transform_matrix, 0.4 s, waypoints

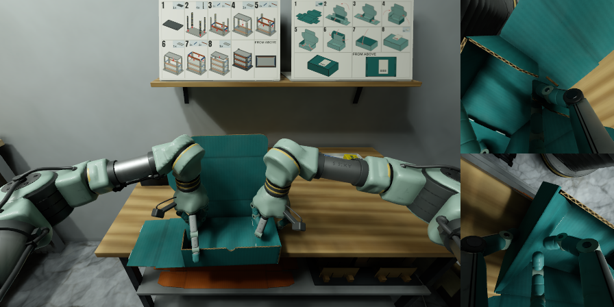R 483 -96 50, 3 12 -99, -2 99 12, 31, tips 0 -36 145, 15 10 139, -14 9 139. L 495 101 50, 0 -1 -100, 30 95 0, 68, tips 0 6 145, 97 -54 128, -8 -6 147. Base. Head 0 31. Camera 116 -2 520, 86 0 -52, 0 -100 0
right matrix: -0.999 -0.021 0.033 0.483 -0.017 0.993 0.117 -0.096 -0.036 0.116 -0.993 0.050; gripper: 0.031; thumb: 0.000 -0.036 0.145; index: 0.015 0.010 0.139; middle: -0.014 0.009 0.139
left matrix: -0.954 0.300 0.003 0.495 0.300 0.954 -0.005 0.101 -0.004 -0.004 -1.000 0.050; gripper: 0.068; thumb: 0.000 0.006 0.145; index: 0.097 -0.054 0.128; middle: -0.008 -0.006 0.147
base: 0.000 0.000 0.000
head: -0.002 0.540

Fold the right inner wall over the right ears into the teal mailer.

right matrix: -0.999 -0.019 0.036 0.483 -0.019 1.000 0.002 -0.106 -0.036 0.002 -0.999 0.051; gripper: 0.000; thumb: 0.000 -0.004 0.134; index: -0.003 -0.001 0.132; middle: 0.003 -0.002 0.132
left matrix: -0.954 0.299 0.020 0.496 0.299 0.954 0.000 0.102 -0.019 0.006 -1.000 0.045; gripper: 0.054; thumb: 0.000 0.000 0.142; index: 0.096 -0.053 0.130; middle: 0.000 0.001 0.143
head: 0.001 0.543
